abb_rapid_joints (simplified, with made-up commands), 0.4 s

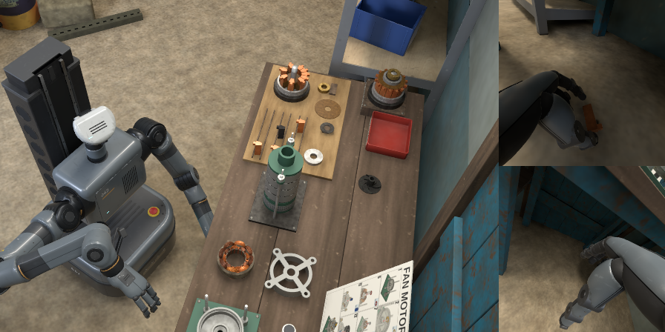R joints 39 101 0 128 97 -86 48, 478 -288 645, 0 0 -100, 100 0 0, 96, tips 17 -13 122, 29 106 123, 6 107 125, -18 107 121. L joints 17 17 -40 52 -29 -58 168, 612 295 24, 67 -5 -74, 5 -99 10, 40, tips 17 -8 123, 27 -85 125, 6 -44 75, -13 -40 67. Torso joints 50. Base. Camera 1036 -688 2143, -30 52 -80, 83 56 5
T_ROB_R: MoveAbsJ [39.4,101.2,-0.4,127.7,96.5,-85.9,48.2], v10, fine, tool0;
T_ROB_R: g_MoveTo 96.0;
T_ROB_R: Set_thumb [16.8,-12.7,121.9];
T_ROB_R: Set_index [29.1,106.0,123.5];
T_ROB_R: Set_middle [5.6,107.0,124.6];
T_ROB_R: Set_ring [-18.0,106.8,121.1];
T_ROB_L: MoveAbsJ [17.4,17.4,-40.3,51.8,-29.5,-57.6,168.5], v10, fine, tool0;
T_ROB_L: g_MoveTo 40.2;
T_ROB_L: Set_thumb [16.6,-7.7,123.3];
T_ROB_L: Set_index [27.0,-85.0,125.1];
T_ROB_L: Set_middle [5.6,-43.7,75.0];
T_ROB_L: Set_ring [-13.1,-40.0,66.6];
Set_torso [50.3];
Set_base [0.0,0.0,0.0];

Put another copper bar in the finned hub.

T_ROB_R: MoveAbsJ [39.5,101.1,-0.5,127.7,96.5,-86.0,48.2], v10, fine, tool0;
T_ROB_L: MoveAbsJ [21.0,14.9,-40.7,43.2,-30.3,-54.0,171.1], v100, fine, tool0;
T_ROB_L: g_MoveTo 39.9;
T_ROB_L: Set_thumb [16.7,-7.8,123.3];
T_ROB_L: Set_index [26.6,-85.2,125.1];
T_ROB_L: Set_middle [5.6,-43.7,75.1];
T_ROB_L: Set_ring [-13.3,-40.1,66.1];
Set_base [0.2,0.0,0.0];
